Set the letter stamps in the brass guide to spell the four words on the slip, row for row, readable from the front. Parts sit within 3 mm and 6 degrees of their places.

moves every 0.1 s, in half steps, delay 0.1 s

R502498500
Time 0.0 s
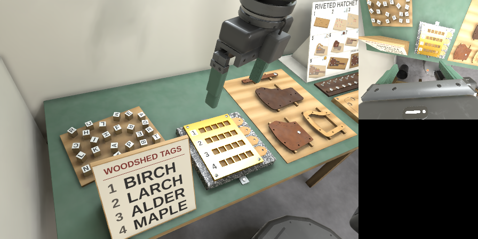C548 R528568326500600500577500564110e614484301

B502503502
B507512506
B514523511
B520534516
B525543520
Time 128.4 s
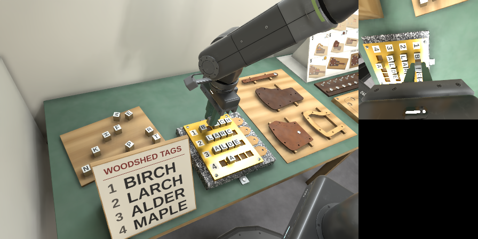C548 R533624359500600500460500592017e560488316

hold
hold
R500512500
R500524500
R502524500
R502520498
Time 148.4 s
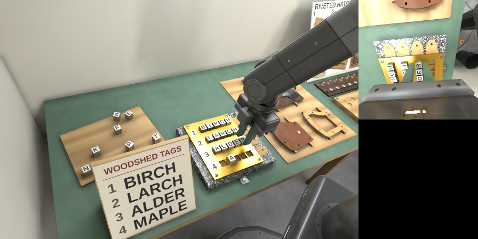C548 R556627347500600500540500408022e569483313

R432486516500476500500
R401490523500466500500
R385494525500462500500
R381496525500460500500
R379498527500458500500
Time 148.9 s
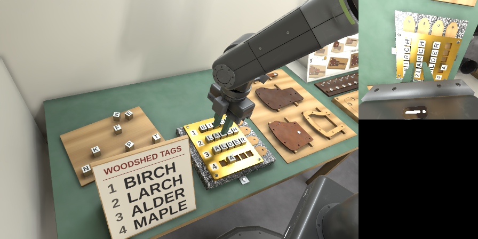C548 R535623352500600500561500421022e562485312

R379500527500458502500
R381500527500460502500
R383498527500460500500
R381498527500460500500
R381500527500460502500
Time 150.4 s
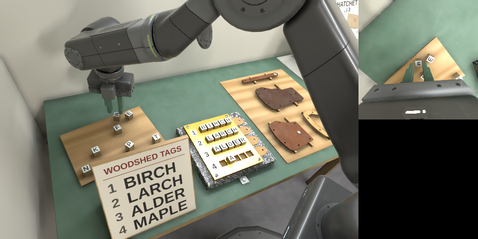C548 R463630368500600499600499493022e523520320

hold
R504498498
hold
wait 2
R502512500
R502526500
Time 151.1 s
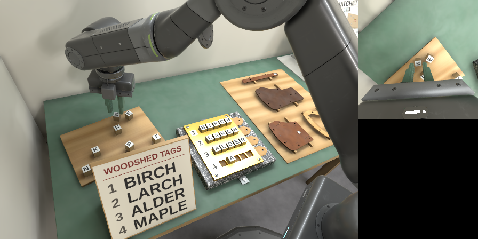C548 R464630368500600500600500493022e523519320

R502526500
R502518500
hold
hold
R502498500500500500478
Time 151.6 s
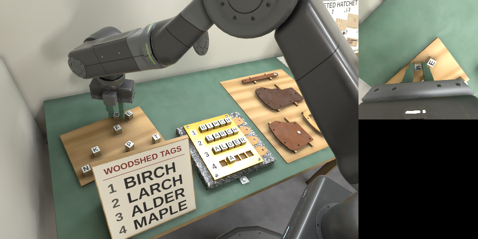C548 R464636368500600500600500493022e522522321

hold
hold
R502498498
hold
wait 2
R502472500
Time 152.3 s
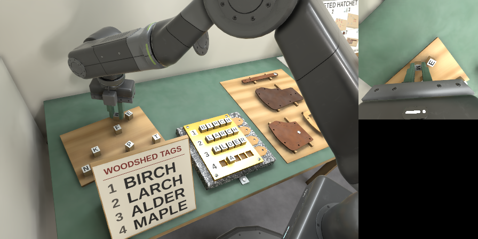C548 R464636368501600499600499493017e522522321

R504446500500498500500
R520440500500488500500
R542450498500474500500
R579460493500450500500
R612470488500428500500
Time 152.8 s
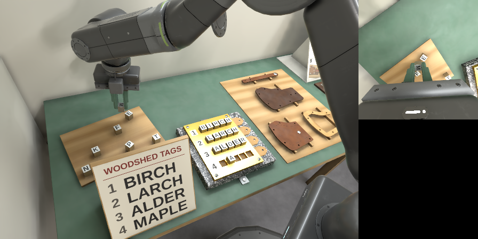C548 R470624368500600500600500508017e527514320

R631482478500416500500
R634492468500410500500
R631498456500408498500
R626498443500410498500
R621498433500410500500
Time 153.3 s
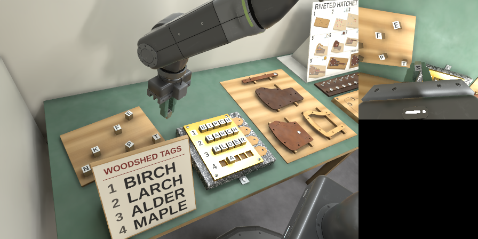C548 R504621360500600500563500578017e546495315

R616500422500408500500
R607502412500408498500
R597504407500412498500
R580508413500422498500
R563512428500438500500
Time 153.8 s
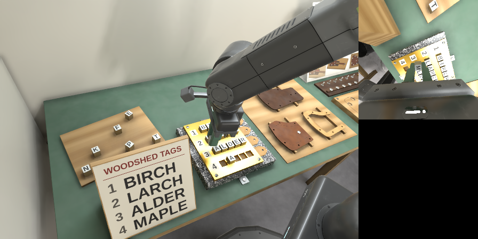C548 R533622337500600501484499599017e562483303

R536510455498462500500
R514506481498484500500
R504504496
hold
hold
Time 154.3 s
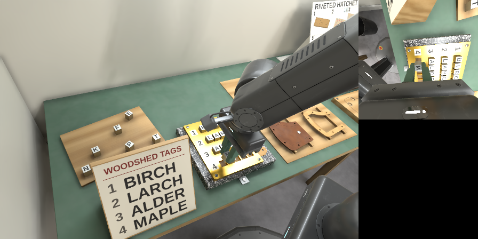C548 R540624329500600500460500592017e565481299

hold
hold
hold
R498500500
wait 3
R502512498
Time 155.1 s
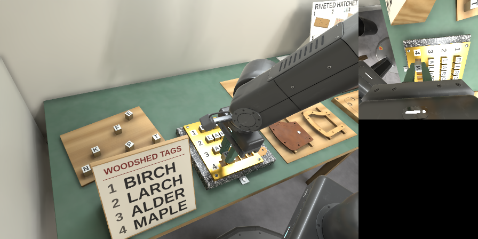C548 R540624329500600500460500592017e564481299

R502524498
R500524500
R500520500
R502516500
R502512500
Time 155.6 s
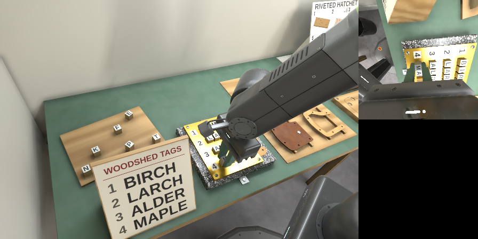C548 R540630329500600500460500592017e559484302

hold
hold
hold
R502500498500500500510
R502500498500500500509
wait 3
